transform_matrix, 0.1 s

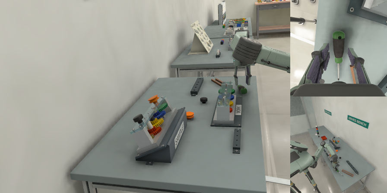R 468 -251 62, 1 1 -100, 100 -4 1, 48. Base. Camera 915 1337 568, 5 -95 -32, -99 -2 -11
matrix: 0.038 0.999 0.006 0.468 0.999 -0.038 0.008 -0.251 0.008 0.006 -1.000 0.062; gripper: 0.048
base: 0.000 0.000 0.000

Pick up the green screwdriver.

matrix: 0.038 0.999 0.006 0.468 0.999 -0.038 0.004 -0.251 0.004 0.006 -1.000 0.061
